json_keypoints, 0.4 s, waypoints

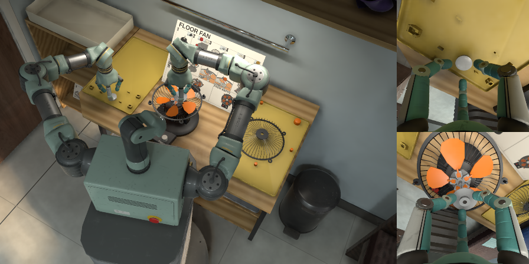R 463 -28 984, -1 -1 -100, -18 -98 1, 36, tips 0 -23 146, 27 14 147, -23 11 147. L 531 299 829, 0 0 -100, 76 -65 0, 47, tips 0 32 146, 27 -16 146, -27 -16 147. Base. Camera -461 -213 2167, 54 6 -84, 18 -98 5
{"right": {"points": [463.7, -27.4, 1104.4, 468.0, -0.3, 984.2, 458.1, -55.7, 984.6], "thumb": [0.0, -22.5, 146.0], "index": [26.6, 14.1, 147.1], "middle": [-23.1, 11.4, 146.8]}, "left": {"points": [530.9, 298.8, 948.7, 556.2, 277.2, 828.6, 504.8, 320.8, 828.8], "thumb": [0.0, 31.9, 146.3], "index": [27.4, -15.9, 146.4], "middle": [-27.3, -15.8, 146.9]}, "base": [0.0, 0.0, 0.000]}

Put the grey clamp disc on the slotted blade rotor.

{"right": {"points": [462.2, -18.8, 1101.9, 465.3, 1.6, 981.9, 458.0, -39.1, 982.0], "thumb": [0.0, -14.2, 142.5], "index": [12.4, 6.5, 141.1], "middle": [-9.2, 5.5, 141.0]}, "left": {"points": [530.9, 297.6, 949.1, 556.3, 276.1, 829.0, 504.8, 319.8, 829.3], "thumb": [0.0, 32.1, 146.4], "index": [27.3, -15.4, 146.6], "middle": [-27.6, -16.1, 147.0]}}
